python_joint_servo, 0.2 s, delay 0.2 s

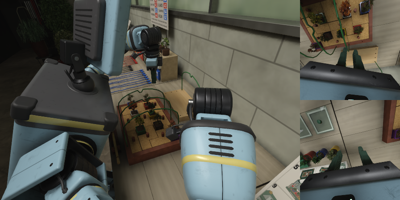R joints 140 63 -84 119 -71 106 -120, 413 -299 191, 0 0 -100, 2 100 0, 51. L joints 146 38 -84 108 116 -103 49, 432 158 245, 0 -1 -100, 43 90 0, 19. Torso joints 356. Base. Camera 223 -519 601, 21 80 -56, 95 -30 -8
right.servo_j([2.443, 1.105, -1.468, 2.085, -1.234, 1.843, -2.092])
right.gripper.move(0.051)
left.servo_j([2.548, 0.670, -1.470, 1.888, 2.029, -1.800, 0.850])
left.gripper.move(0.019)
torso.move(0.356)
base.move(0.000, 0.000, 0.000)

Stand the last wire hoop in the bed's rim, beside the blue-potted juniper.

right.servo_j([2.442, 1.105, -1.468, 2.084, -1.235, 1.842, -2.092])
left.servo_j([2.504, 0.579, -1.524, 1.544, 1.883, -1.825, 0.086])
